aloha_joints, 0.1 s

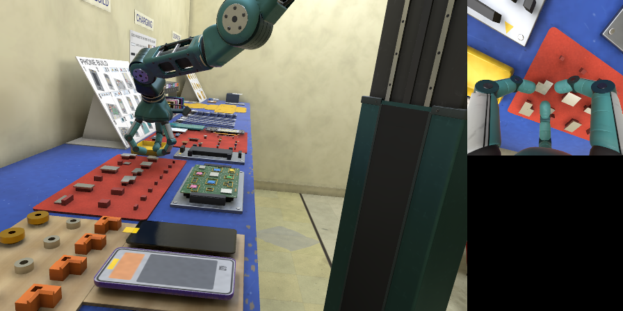R joints 49 31 45 -41 -63 -100, 349 -406 25, 0 0 -100, 40 91 0, 34, tips 0 -26 136, 22 13 137, -22 13 136. Torso joints 813. Base. Camera 474 457 262, -38 -89 -25, -93 37 9
[0.856, 0.547, 0.779, -0.707, -1.102, -1.751, 0.23, 0.000, -0.026, 0.136, 0.022, 0.013, 0.137, -0.022, 0.013, 0.136, 0.813, 0.000, 0.000, 0.000]

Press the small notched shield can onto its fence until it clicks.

[0.855, 0.548, 0.774, -0.709, -1.099, -1.749, 0.23, 0.000, -0.026, 0.136, 0.022, 0.013, 0.137, -0.022, 0.013, 0.136, 0.813, 0.000, 0.000, 0.000]
